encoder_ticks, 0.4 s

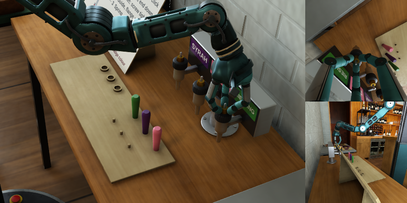R joints -18 41 67 -23 -75 -145, 633 141 195, 0 0 -100, -96 29 0, 15, tips 0 -16 152, 14 8 152, -13 8 152. Torso joints 777. Base. Camera 709 -799 1010, -20 72 -66, 95 30 4
1839,2519,2806,1791,1197,393,15,0,-16,152,14,8,152,-13,8,152,777,0,0,2048

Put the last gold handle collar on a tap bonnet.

1847,2487,2916,1802,1129,356,26,0,-23,152,20,12,152,-20,11,152,776,0,0,2048
